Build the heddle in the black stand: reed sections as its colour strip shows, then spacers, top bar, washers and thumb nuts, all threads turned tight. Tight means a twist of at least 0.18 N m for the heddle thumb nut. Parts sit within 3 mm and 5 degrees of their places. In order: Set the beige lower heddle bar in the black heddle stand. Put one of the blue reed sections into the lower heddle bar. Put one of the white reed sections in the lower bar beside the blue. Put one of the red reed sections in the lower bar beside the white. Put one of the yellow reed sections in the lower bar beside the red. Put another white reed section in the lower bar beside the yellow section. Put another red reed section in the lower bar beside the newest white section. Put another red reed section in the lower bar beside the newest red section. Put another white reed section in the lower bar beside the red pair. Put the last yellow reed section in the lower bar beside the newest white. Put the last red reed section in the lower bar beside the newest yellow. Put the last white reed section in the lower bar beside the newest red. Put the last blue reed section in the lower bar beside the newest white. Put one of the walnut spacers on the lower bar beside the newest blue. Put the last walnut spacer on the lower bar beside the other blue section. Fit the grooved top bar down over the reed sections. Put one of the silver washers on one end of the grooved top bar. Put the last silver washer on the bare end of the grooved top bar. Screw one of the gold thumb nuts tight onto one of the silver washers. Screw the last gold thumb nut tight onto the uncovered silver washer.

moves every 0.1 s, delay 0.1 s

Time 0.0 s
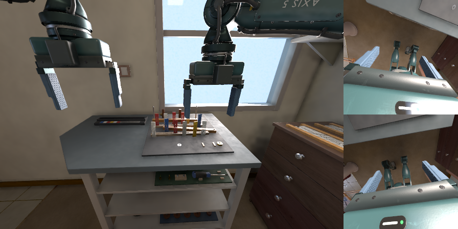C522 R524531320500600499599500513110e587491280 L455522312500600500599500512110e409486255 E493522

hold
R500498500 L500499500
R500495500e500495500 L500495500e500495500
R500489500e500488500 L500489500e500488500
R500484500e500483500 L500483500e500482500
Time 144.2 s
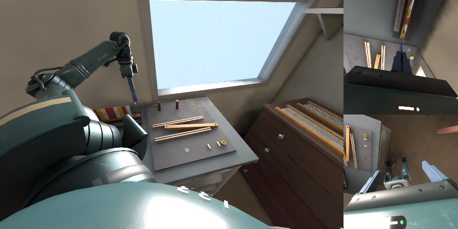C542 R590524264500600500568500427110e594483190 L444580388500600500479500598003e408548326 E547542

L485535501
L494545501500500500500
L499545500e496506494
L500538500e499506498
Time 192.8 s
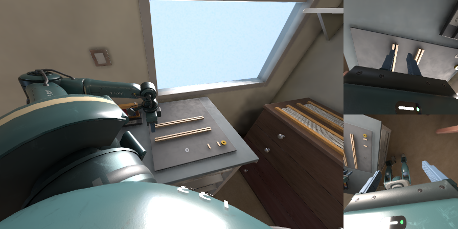C542 R590523264500600500568500427110e594483190 L482616346499600500479500598034e413543332 E547542

L549513479
L549512479e552496533
L548512480e557496529
L548512480e559498523
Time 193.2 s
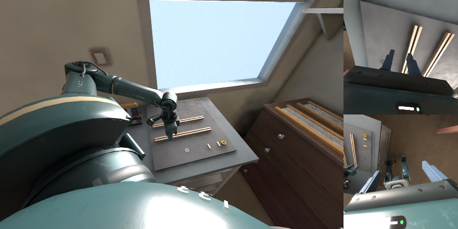C542 R590524264500600500568500427110e594483189 L503622336500600500479500598034e435542346 E547542

L543515481
L535517484
L520516491
L509514496
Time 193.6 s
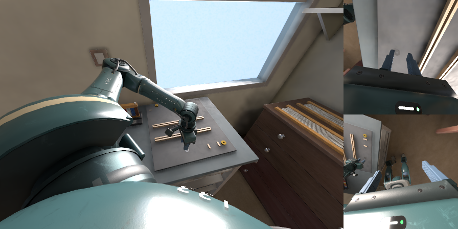C542 R590523264500600500568500427110e594483190 L519628329500600500479500598034e455544351 E547542

L503508499
hold
hold
hold
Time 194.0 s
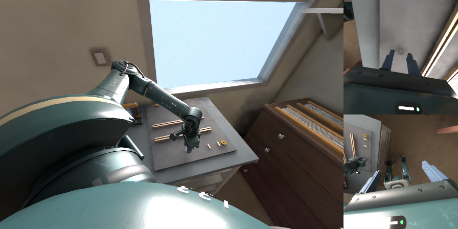C542 R590523264500600500568500427110e594483190 L521631328500600499479500598034e456545351 E547542

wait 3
L500501500
L500503501
L500504500
L500505500
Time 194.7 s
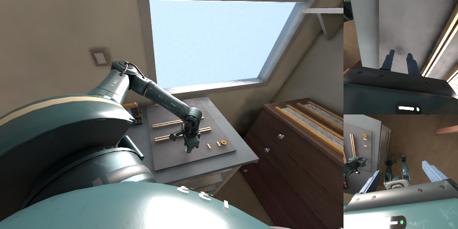C542 R590523264500600500568500427110e594483190 L521632328500600499479500598034e456545351 E547542

L500506500
L499506500
L499506500501500500500
L500506501
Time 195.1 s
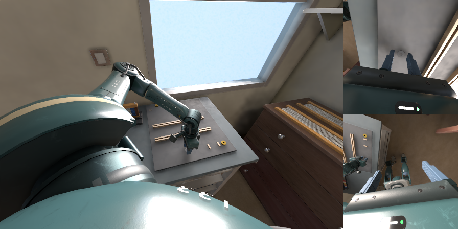C542 R590523264500600500568500427110e594483190 L520635328500600500479500598034e457547351 E547542

L500506500
L500505500
L500500500
hold
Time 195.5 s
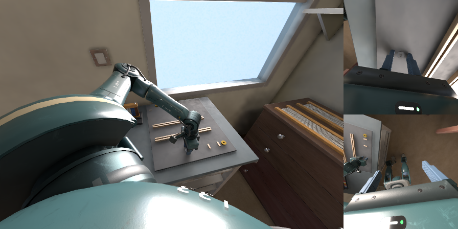C542 R590523264500600500568500427110e594483190 L521636329500600500479500598034e457547351 E547542

hold
hold
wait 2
L500500500500500500482
hold
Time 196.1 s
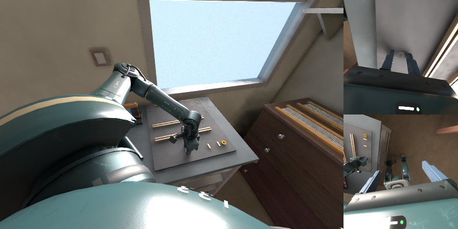C542 R590523264500600500568500427110e594483190 L520636329500600500479500598030e457547351 E547542

hold
hold
hold
hold
L499494500
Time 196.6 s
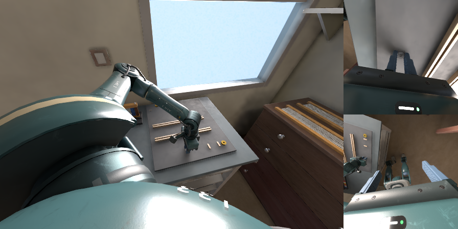C542 R590523264500600500568500427110e594483190 L520636329500600500479500598019e457547351 E547542

L497487501
L487480504
L475476507
L462479511
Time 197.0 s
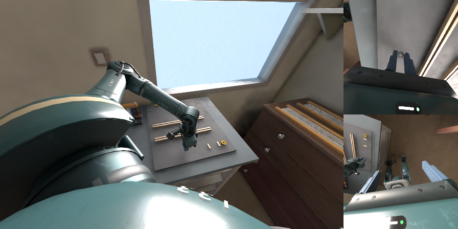C542 R590524264499600500568500427110e594483190 L515628330500600501479500598019e448544350 E547542

L453485514
L449488515
L449488515
L449488515
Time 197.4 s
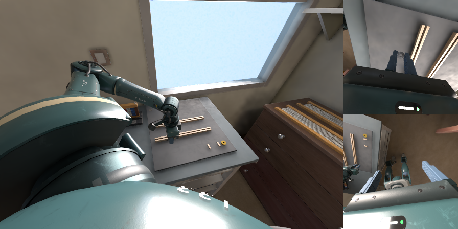C542 R590523264499600500568500427110e594483189 L494622337501600501479500598019e423543339 E547542

L449488515499500501500
L449489515
L448489516e460507453
L448489515e466509453
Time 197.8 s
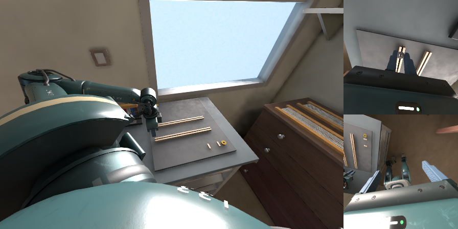C542 R590524264499600500568500427110e594483190 L472617343500600500479500598019e402545320 E547542

L450488515e474507457
L450488515e479504460
L449488516e484503464
L448489515
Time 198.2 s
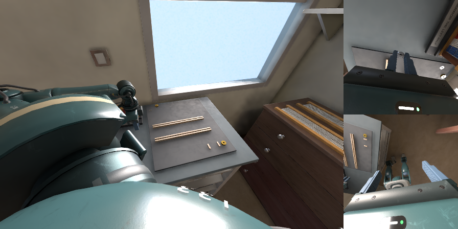C542 R590524264500600500568500427110e594483190 L451612350500600500479500598019e393547302 E547542

L448488515
L449488515e494501479
L449488516e495501482
L450489516e497500488
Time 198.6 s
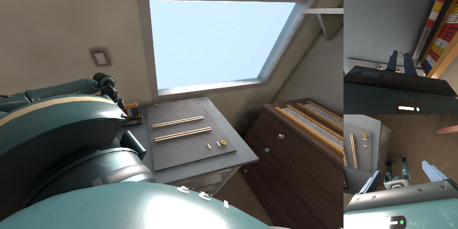C542 R590524264499600500568500427110e594483190 L428606357500600500479500598019e390547292 E547542

L449488515e498497492
L449488515e499498496
L449488515e500497501
L450489516e501497506
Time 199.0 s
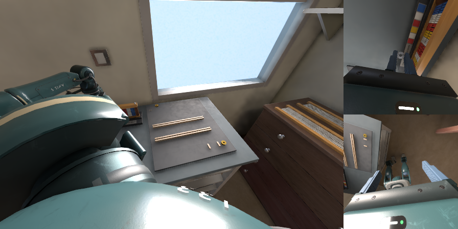C542 R590524264500600500568500427110e594483190 L406601363500600500479500598019e389546290 E547542

L450489515e502498510
L450488515
L449488515
L454489514500500501500
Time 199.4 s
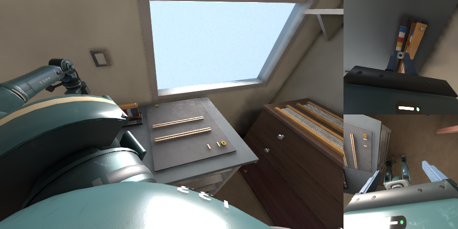C542 R590524264500600500568500427110e594483189 L384597370501600500479500598019e390545295 E547542

L460491513e506496521
L470493510e506499517
L482496506
L492498504
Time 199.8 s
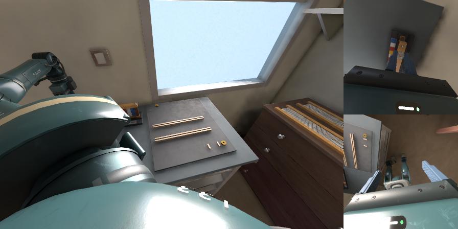C542 R590524264500600500568500427110e594483189 L371594374500600500479500598019e392544302 E547542

hold
hold
hold
hold
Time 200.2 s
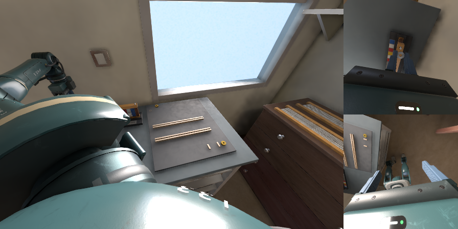C542 R590524264500600500568500427110e594483189 L371594374500600500479500598019e393544302 E547542

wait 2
L500504500
L499509500
L499515499
L499519500
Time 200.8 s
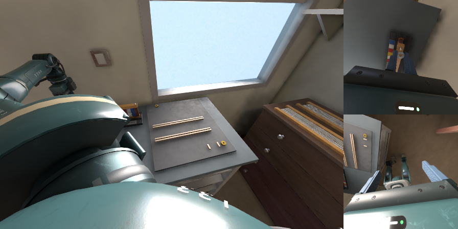C542 R590524264500600500568500427110e594483189 L370596374500600500479500598019e393545302 E547542

L500517500
L500512500
hold
hold
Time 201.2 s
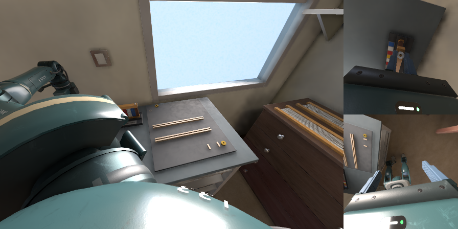C542 R590524264500600500568500427110e594483189 L370603374500600500479500598019e393546302 E547542

L500500500
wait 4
L500501500
L500503500
L501505500
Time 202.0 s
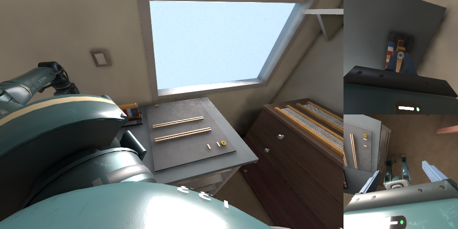C542 R590524264500600500568500427110e594483189 L370603374500600500479500598019e393546302 E547542

L501506500
L500506500
L500506500
L500505500
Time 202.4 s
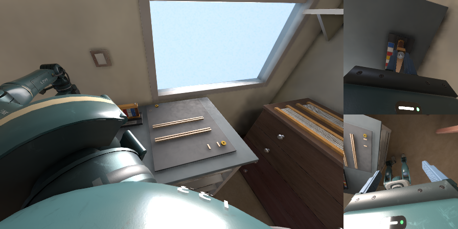C542 R590524264500600500568500427110e594483189 L371606374500600500479500598019e393547302 E547542

L500504500
L500500500
hold
hold
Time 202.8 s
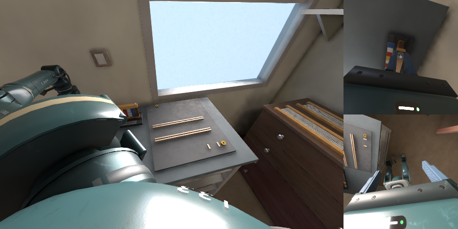C542 R590524264500600500568500427110e594483189 L371606374500600500479499598019e393547302 E547542

hold
hold
hold
L500500500500500500511
hold
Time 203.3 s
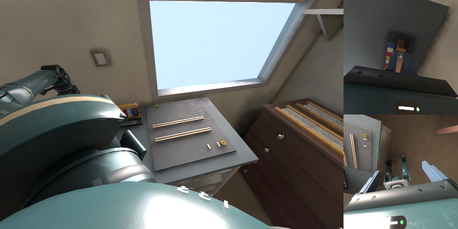C542 R590524264500600500568500427110e594483189 L371606374500600500479500598020e393547302 E547542

L500499500
hold
hold
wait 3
L500494500
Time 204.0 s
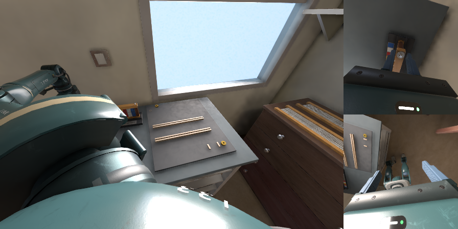C542 R590524264500600500568500427110e594483189 L371606374500600500479500598030e393546302 E547542

L503487501
L512481505
L522481509500500500504
L535488514
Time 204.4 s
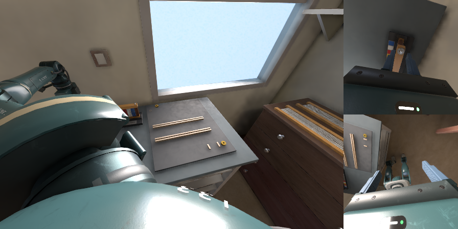C542 R590524264500600500568500427110e594483189 L374600376500600500479500598030e393544303 E547542

L546497518e505502513
L551503521
L552504522
L553504521
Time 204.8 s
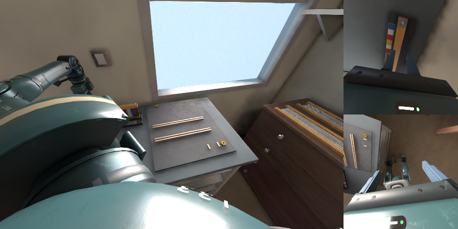C542 R590525264500600500568500427110e594483189 L393599383499600500479500598031e396544309 E547542

L553503520
L553503521e516501526
L551504521
L551504521
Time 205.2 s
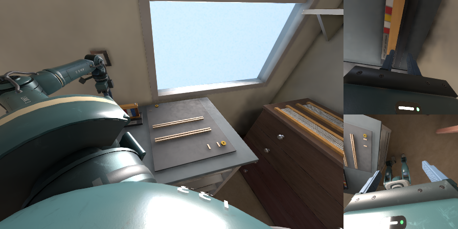C542 R590524264500600500568500427110e594483189 L416600392500600500479500598034e402543320 E547542

L552504520
L551506520
L549511520
L545522518
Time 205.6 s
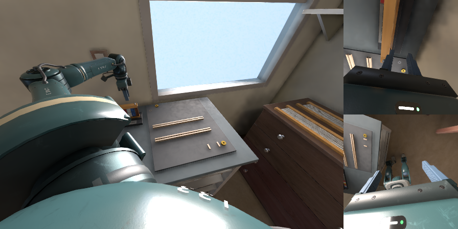C542 R590524264500600500568500427110e594483189 L438603401500600500479500598034e413542332 E547542

L539533516
L535539514
L532542513
L526541510e531508517
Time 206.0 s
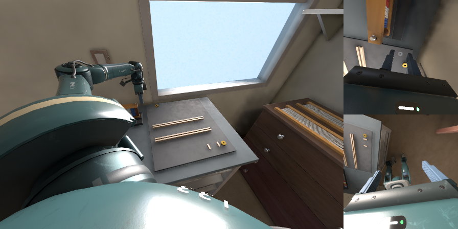C542 R590524264500600500568500427110e594483189 L455617407500600499479501598034e427544342 E547542

L519536508
L511526505
L505518502
L501509501
